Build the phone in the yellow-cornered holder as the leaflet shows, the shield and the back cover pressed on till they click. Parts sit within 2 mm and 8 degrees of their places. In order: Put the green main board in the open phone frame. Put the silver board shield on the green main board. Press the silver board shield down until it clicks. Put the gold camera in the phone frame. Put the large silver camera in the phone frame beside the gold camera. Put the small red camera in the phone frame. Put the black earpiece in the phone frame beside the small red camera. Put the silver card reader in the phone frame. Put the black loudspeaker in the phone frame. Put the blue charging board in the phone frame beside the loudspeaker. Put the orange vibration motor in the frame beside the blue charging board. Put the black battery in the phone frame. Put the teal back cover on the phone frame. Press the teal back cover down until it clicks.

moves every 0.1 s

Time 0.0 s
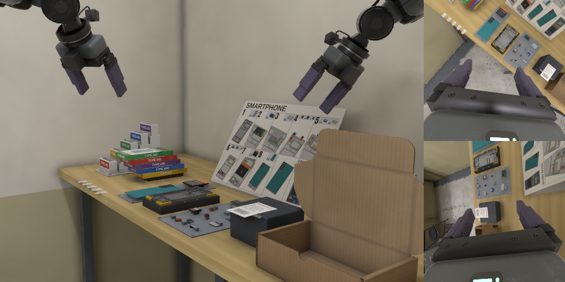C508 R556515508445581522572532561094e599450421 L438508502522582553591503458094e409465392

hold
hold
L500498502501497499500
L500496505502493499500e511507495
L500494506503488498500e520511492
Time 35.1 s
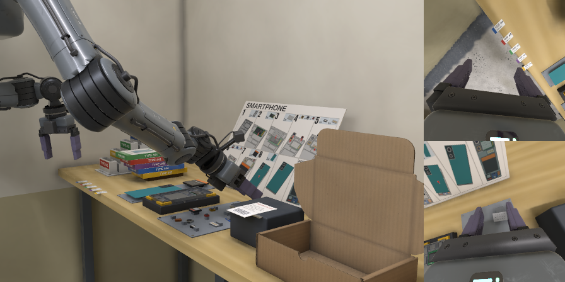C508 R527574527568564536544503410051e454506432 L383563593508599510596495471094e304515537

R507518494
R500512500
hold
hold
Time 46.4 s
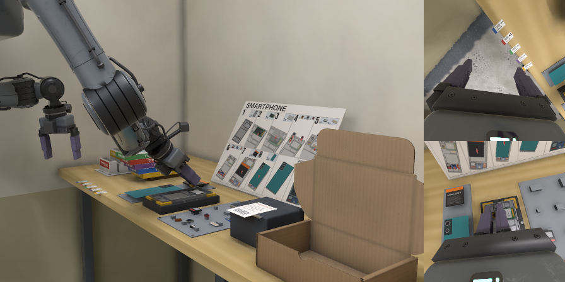C508 R487573561560569541557500418012e455511453 L383563593508599510596495471094e304515537

R496506507500499500500
R499502502
hold
hold
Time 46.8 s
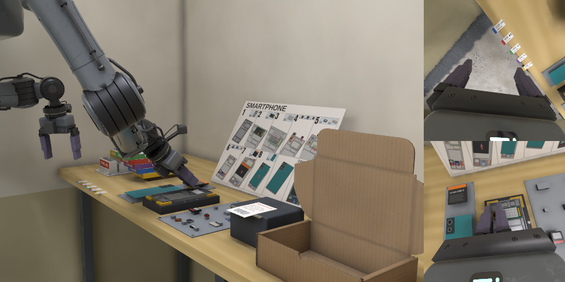C508 R486575563559569541557500418012e454511455 L383563593508599510596495471094e304515537

R500503500
R500506500e495503500
hold
hold
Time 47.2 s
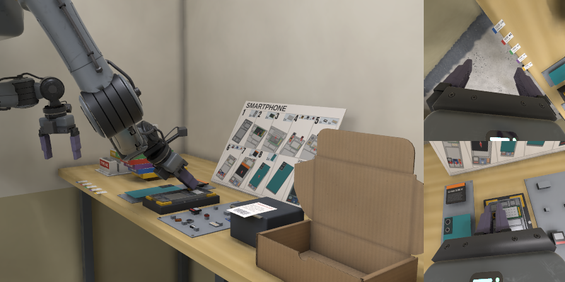C508 R486577563559569541557500418012e453512455 L383563593508599510596495471094e304515537

hold
R500500500
R500500500500500500520
hold
R500500500
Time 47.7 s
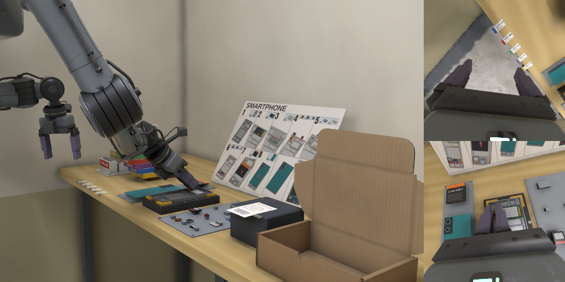C508 R486577563559569541557500418012e453512455 L383563593508599510596495471094e304515537

hold
hold
hold
hold
hold
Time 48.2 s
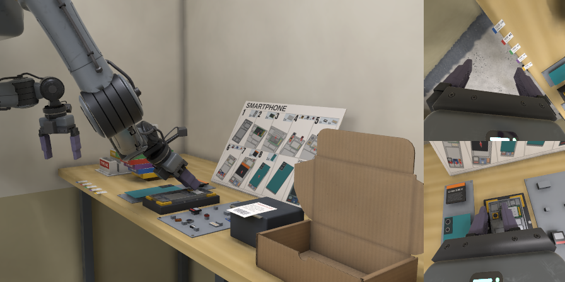C508 R486577563559569541557500418032e453512455 L383563593508599510596495471094e304515537

R500492489500498500497
R500486477500495500500
R502490462500493500500
R502497454500492501500
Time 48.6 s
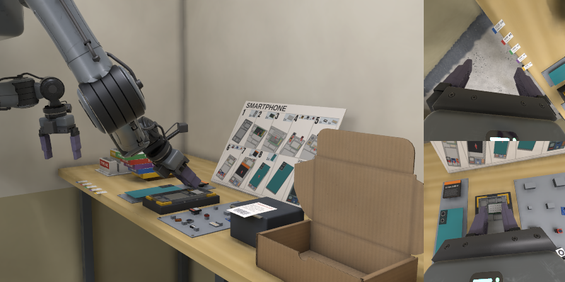C508 R486573551556569546564500423030e456508443 L383563593508599510596495471094e305515537

R501500451500491501500
R500501450499490500500
R501501449499490500500
R501501450500491501500
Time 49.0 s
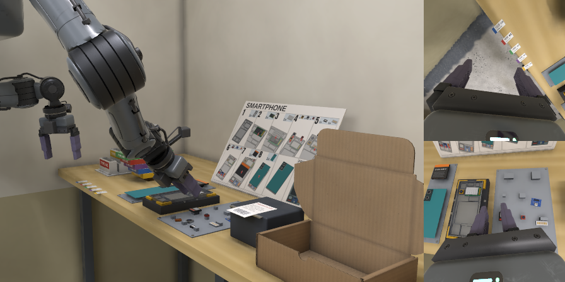C508 R487573528548570553574500433029e460496421 L383563593508599510596495471094e305515537

R500503452500491501500
R500506458499491501500
R500514473
R500519489500498500500
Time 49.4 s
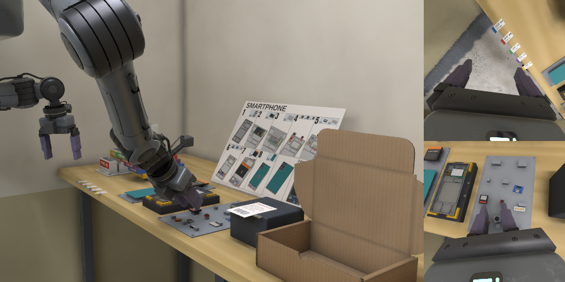C508 R488576513542571557580500440029e461484409 L383563593508599510596495471094e305515537

R499514499
hold
hold
R501500500
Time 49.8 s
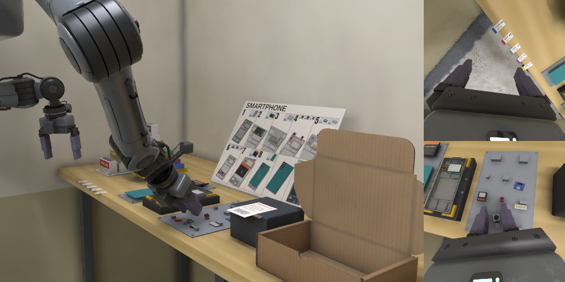C508 R487579513542571557581500441029e460486410 L383563593508599510596495471094e304515537

R500501500
R500504500500501500500
R501507499500502500500
R501509500
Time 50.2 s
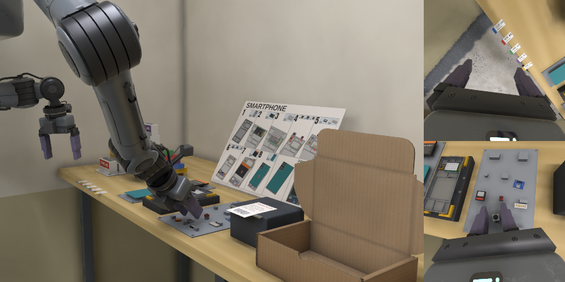C508 R488581513543571556580500440029e460487411 L383563593508599510596495471094e304515537

R500508500500501500500
R500504500
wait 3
R500500500500500500485
hold
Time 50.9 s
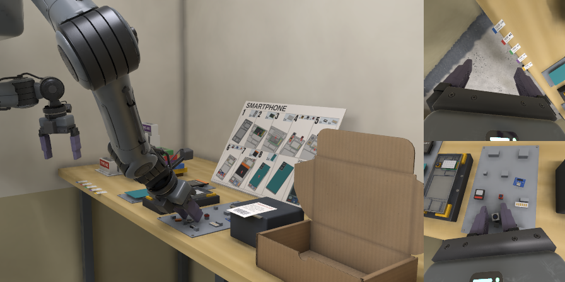C508 R488583513543571556579500439029e459489412 L383563593508599510596495471094e304515537

hold
hold
hold
hold
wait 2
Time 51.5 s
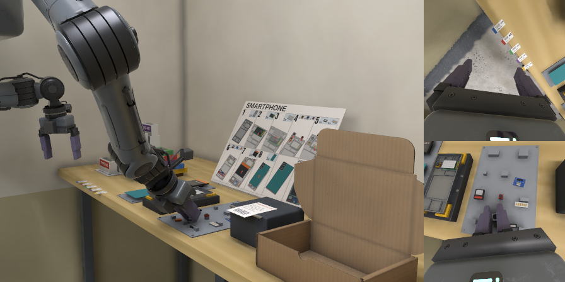C508 R488583513543571556579500439016e459489412 L383563593508599510596495471094e304515537

R500485501
R501472505500501500500
R503475519500503500500
R503484535500506500500
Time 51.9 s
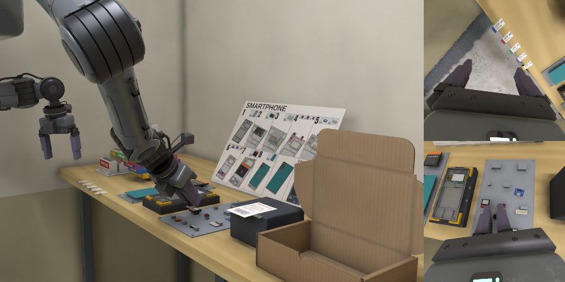C508 R489574518545571555577500436016e461486411 L383563593508599510596495471094e304515537

R502492546500507500500
R503498547500507500500
R504500546500508500500
R504500546500508500500
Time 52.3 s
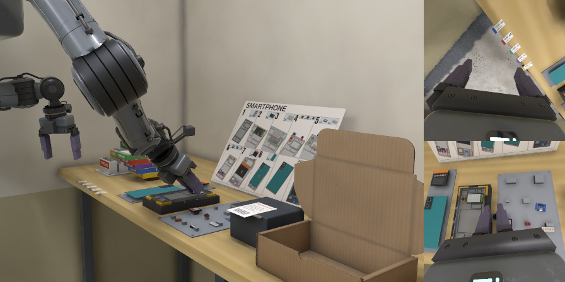C508 R489573536550571550570500429016e460499426 L383563593508599510596495471094e304515537

R503500548500508500500
R503499547500508500500
R503499544500507500500
R504501540500506500500
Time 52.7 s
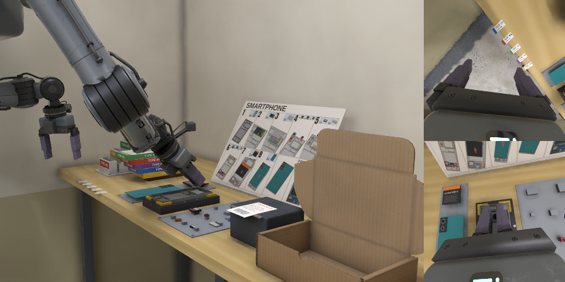C508 R490573557556571544562500421016e457508447 L383563593508599510596495471094e304515537

R502505530500505500500
R501508518500503500500
R500506508
hold
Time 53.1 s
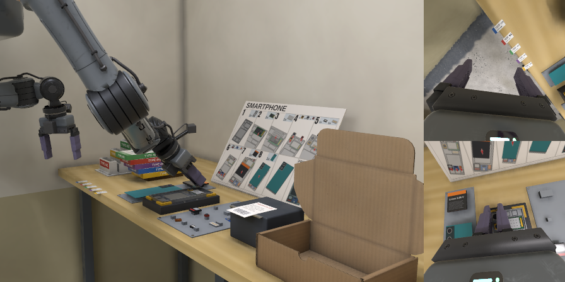C508 R491575567558571541558500418016e456511458 L383563593508599510596495471094e304515537

hold
hold
R500503499
R500505499
R500504500
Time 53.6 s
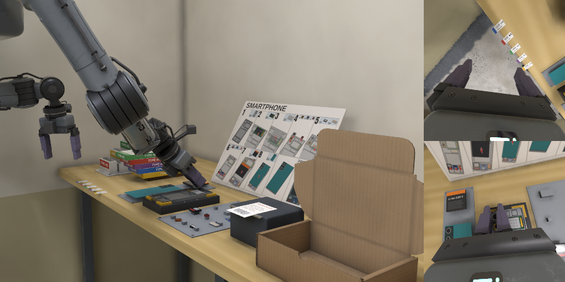C508 R491576566558571541558500418016e455511458 L383563593508599510596495471094e304515537

hold
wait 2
R500500500500500500516
hold
hold
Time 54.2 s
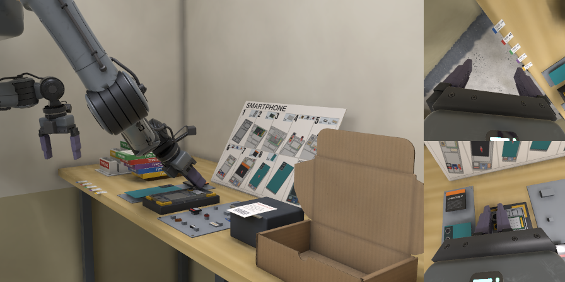C508 R491577566558571541558500418016e455511458 L383563593508599510596495471094e304515537

hold
hold
hold
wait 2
R501492490
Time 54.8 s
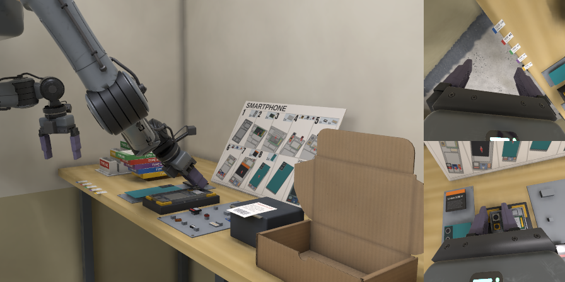C508 R491576566558571541558500418032e455511458 L383563593508599510596495471094e304515537

R503486478500501500500
R505490464
R505497455500501499500e501491459
R505500451
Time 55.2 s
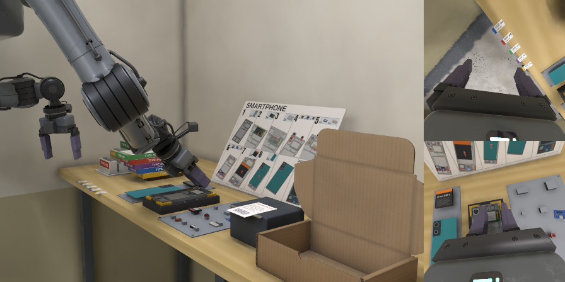C508 R493573549559570540557500418032e457508444 L383563593508599510596495471094e305515537

R505501451
R507500451501501499500
R507500452
R505502454
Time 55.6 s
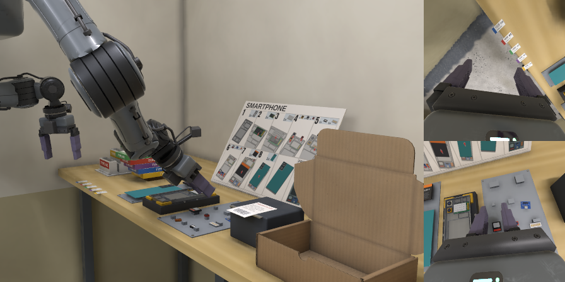C508 R496573528560569540556500417032e459500426 L383563593508599510596495471094e305515537

R505504458500501500500
R504510471
R502515486
R500511496
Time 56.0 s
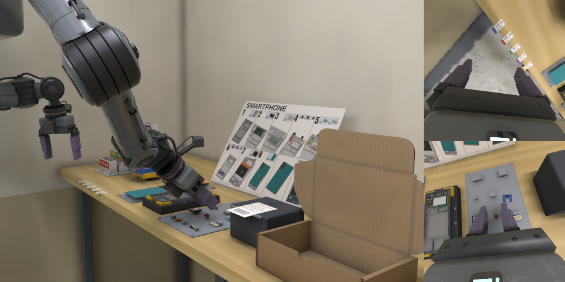C508 R498577517560570540555500417032e458495418 L383563593508599510596495471094e304515537

hold
hold
hold
R500504501500499500500
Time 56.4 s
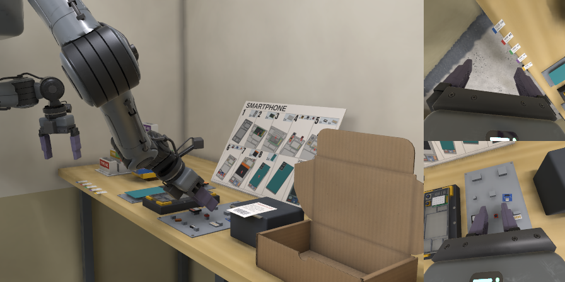C508 R498577517560569540555500417032e458495418 L383563593508599510596495471094e304515537

R500508501500498500500
R500509500500498500500
R500507500
R501504500500499500500
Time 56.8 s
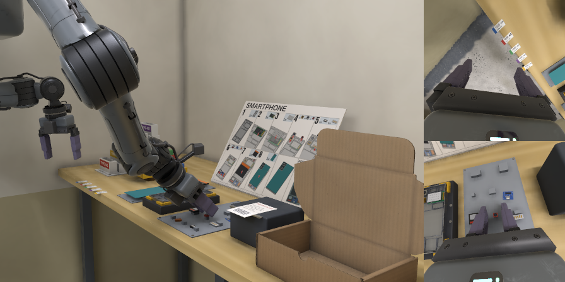C508 R498581517559569541557500418032e458496419 L383563593508599510596495471094e304515537

R500501500
hold
hold
R500500500500500500477
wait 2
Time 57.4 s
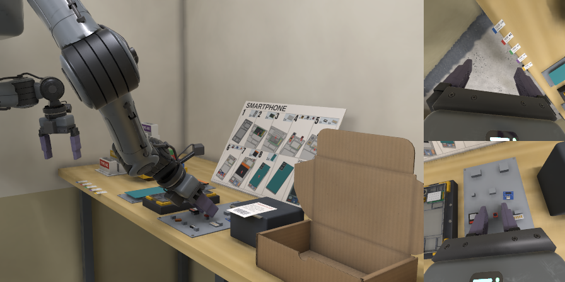C508 R498581517559569542558500418032e458496419 L383563593508599510596495471094e304515537

hold
hold
hold
hold
hold
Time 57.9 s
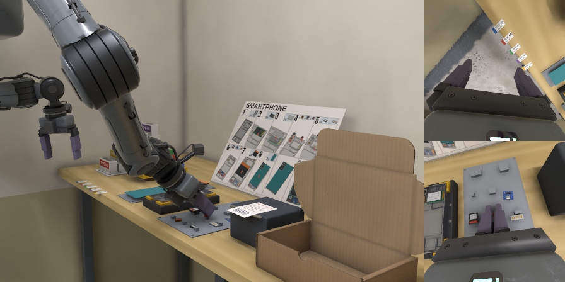C508 R498581517559569542558500418009e458496419 L383563593508599510596495471094e304515537

R500485504
R500472511500500500496
R501478528
R501491544
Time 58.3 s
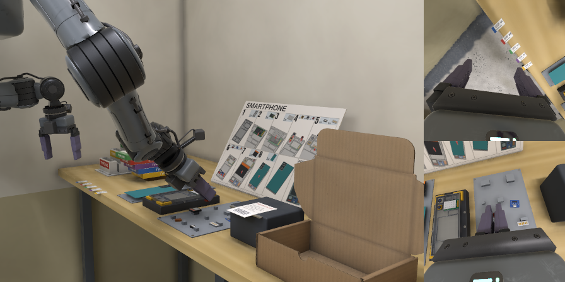C508 R498573526559569542558500418009e459495420 L383563593508599510596495471094e304515537

R499498553500500500509
R500499553
R500500550
R500501547
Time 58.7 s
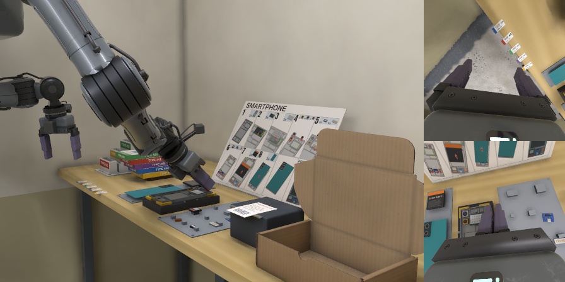C508 R498573549559569541558500418009e459505439 L383563593508599510596495471094e304515537

R500505536
R500508522
R500506509
hold
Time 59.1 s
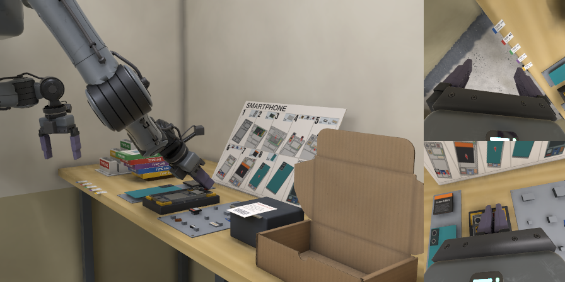C508 R497575557559569541558500418010e458508450 L383563593508599510596495471094e304515537

R500500500
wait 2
R500503500
R500505500
R500504500
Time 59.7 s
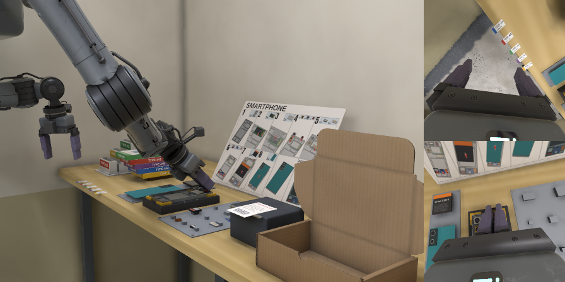C508 R497576557559569542558500418010e458508450 L383563593508599510596495471094e304515537

hold
hold
hold
R500500500500500500522
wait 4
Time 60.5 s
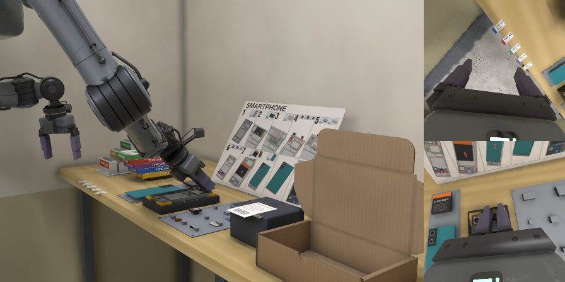C508 R497577557559569542558500418024e458508450 L383563593508599510596495471094e304515537

hold
hold
hold
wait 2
R498492493500494500492
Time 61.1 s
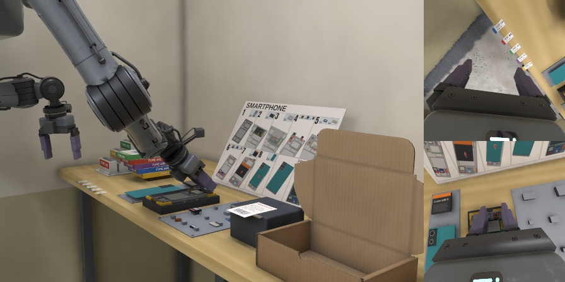C508 R497577557559569542558500418032e458508450 L383563593508599510596495471094e304515537

R497486485499486500500
R496490474497477500500
R493497468497469500500
R491500464497465501500e515466454
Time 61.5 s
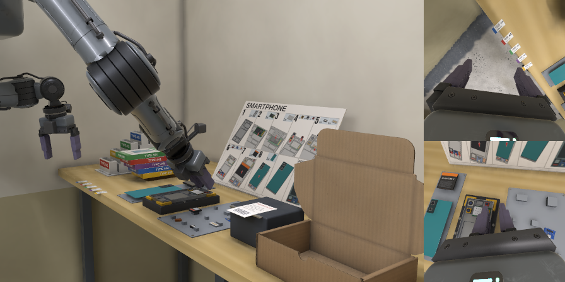C508 R495573545539571558584497447024e463499433 L383563593508599510596495471094e305515537

R490501461497464501500
R489501461497464501500
R489500460496464501500
R490500459496464501500
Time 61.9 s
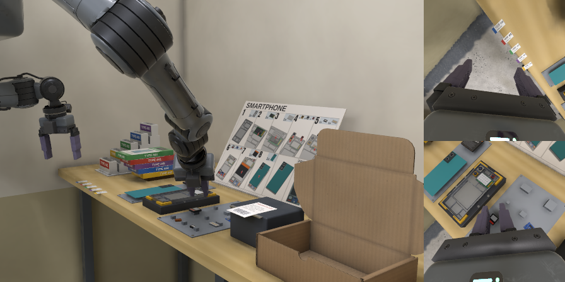C508 R491573530509574566599496491024e470484420 L383563593508599510596495471094e305515537

R490500458497464502500
R491501457497464502500
R491501458496465501500
R491503460497466500500
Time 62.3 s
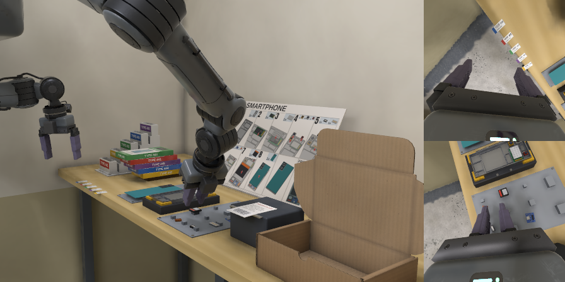C508 R487573510471578556588498548024e475475418 L383563593508599510596495471094e304515537

R493507465497469501500
R495515478498481501500
R498519492e505505514
R498515497e503502508
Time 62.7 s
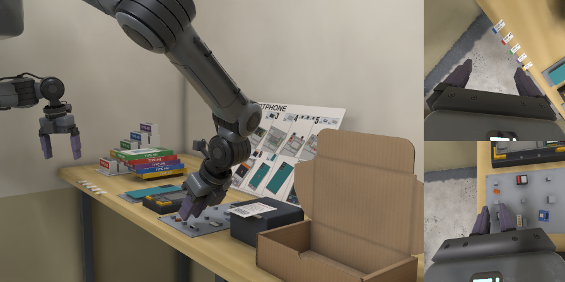C508 R485579501459578546574500567024e478475424 L383563593508599510596495471094e304515537

hold
hold
hold
R498485501500501500500
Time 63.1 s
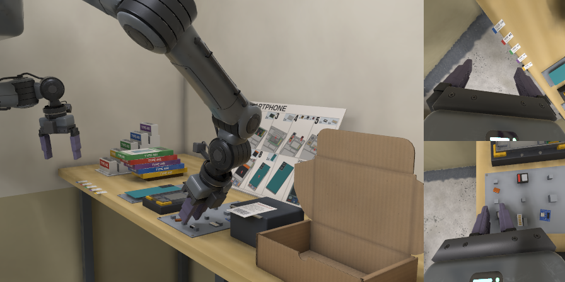C508 R485580501459579546574500567024e478475425 L383563593508599510596495471094e304515537

R497473502500506500500
R500477502501518499500
R500488503502530500500
R499492503503535500500
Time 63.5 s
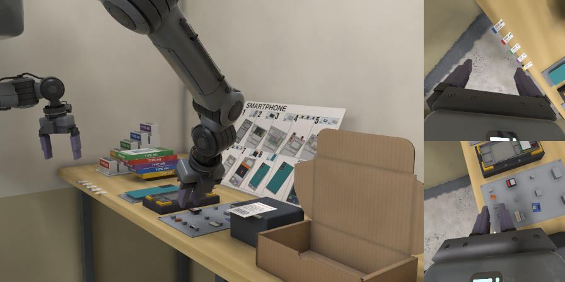C508 R485571502476578558592499540024e474469413 L383563593508599510596495471094e305515537

R500491503504536499500
R501490503504537499500
R501490502504537500500
R500491501504537500500
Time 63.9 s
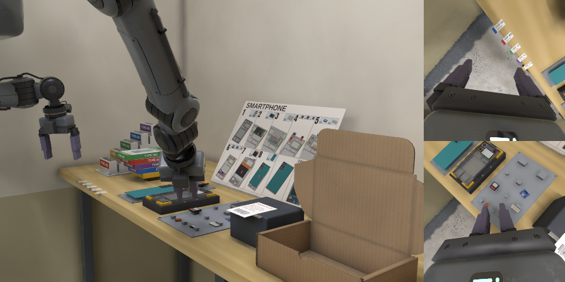C508 R485566504511575565599497486024e468464403 L383563593508599510596495471094e305515537

R500492501503537499500
R500492500503536499500
R499491499504536499500
R498491498503536499500
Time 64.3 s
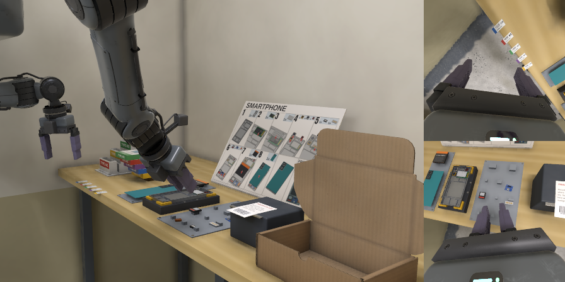C508 R485562503546572553577499436024e464469401 L383563593508599510596495471094e304515537

R498492497502534500500
R498496498501521500500
R499500499500507499500
R501500499500501499500
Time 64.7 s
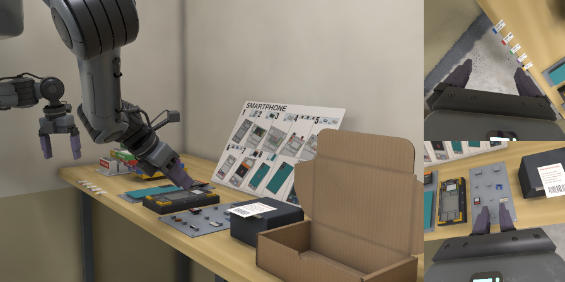C508 R484561502558571541558500418024e460478404 L383563593508599510596495471094e304515537

R501500500
hold
hold
hold
R491495506500500500540
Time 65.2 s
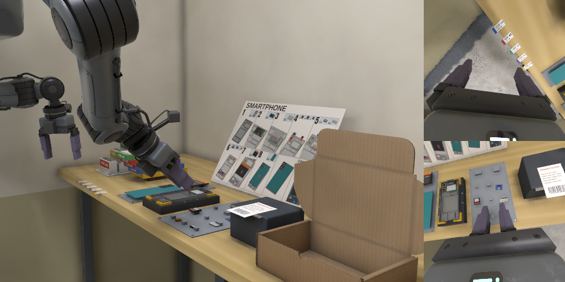C508 R484561502558571541558500418024e460478404 L383563593508599510596495471094e304515537

R481490513500500500540
R475487516500500500540
R476487516500500500540e493522513
R480489513500500500540
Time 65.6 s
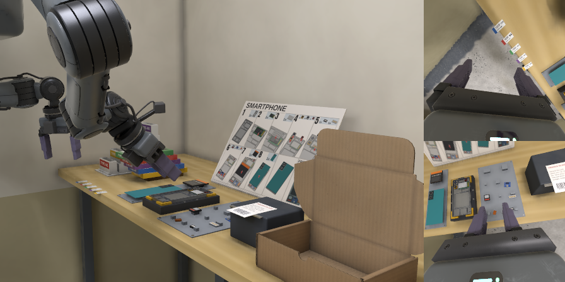C508 R475556508558571541558500418043e457486408 L383563593508599510596495471094e304515537

R486491510500500500540
R492496505500500500536
hold
hold
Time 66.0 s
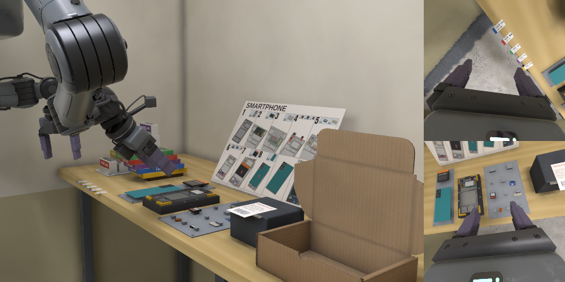C508 R471553511557571541558500418075e455491410 L383563593508599510596495471094e304515537

hold
hold
hold
R500495516
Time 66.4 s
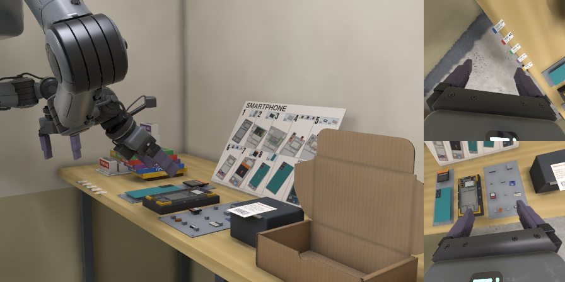C508 R471553511558571541558500418094e455491410 L383563593508599510596495471094e304515537

R500490532
R500487543
R501487545
R501487543
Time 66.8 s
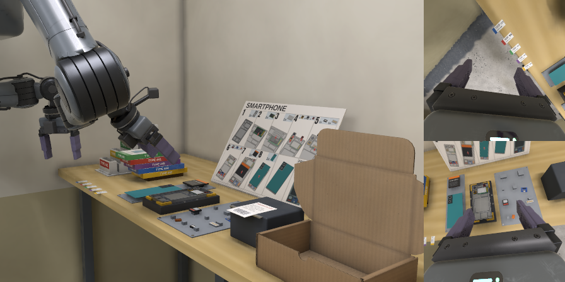C508 R470549525557571541558500418094e453503425 L383563593508599510596495471094e304515537

R500488540e516513557
R500490534e530497556
R503491527e527491545
R501495516e515494526
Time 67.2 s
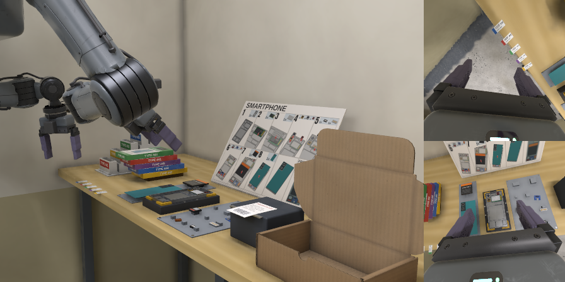C508 R470544542558571541558500418094e462505448 L383563593508599510596495471094e304515537

Re505497509
hold
hold
R503501498499497500460
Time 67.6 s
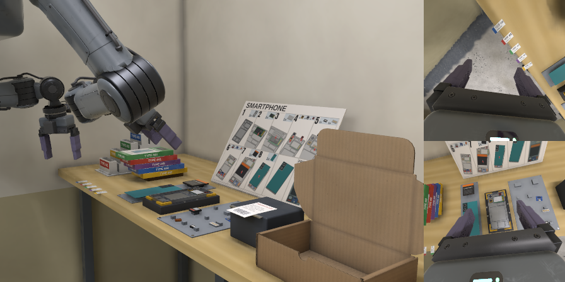C508 R470543544558571541558500418094e463504450 L383563593508599510596495471094e304515537

R503503496498493500460
R502504492498490500460
R501504492498490500500
R501504492498490500500
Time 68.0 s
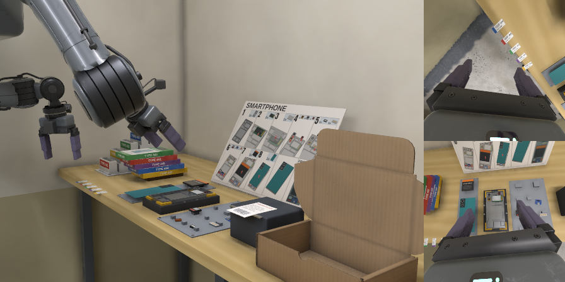C508 R472545542553572544566497425093e456505432 L383563593508599510596495471094e305515537

R502504493498490501460
R503506491497489501460
R504507489497486500500
R504507487496484500500
